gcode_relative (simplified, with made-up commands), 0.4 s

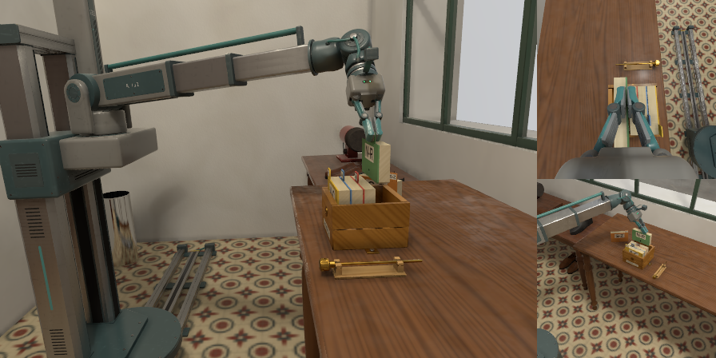R 792 -445 1006, 0 -66 -75, -100 0 0, 2. Camera 596 -1184 1090, -2 97 -22, 100 1 -5

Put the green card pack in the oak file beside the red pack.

G91 G1 X0.7 Y0.1 Z-27.5 A0.0 B0.0 C0.0 S0.0
